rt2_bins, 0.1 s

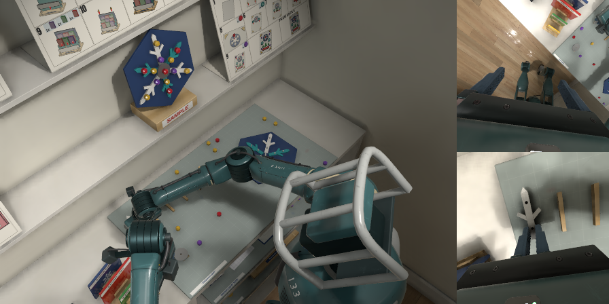R 621 -182 31, 23 -11 -97, -47 -88 -1, 12. L 401 115 388, 0 0 -100, 0 -100 0, 110. Base. Camera 139 481 1354, 18 -61 -77, -96 -27 -1

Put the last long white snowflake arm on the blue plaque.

0 127 127 134 128 128 128 255 128 128 128 128 128 128 0 128 128 128
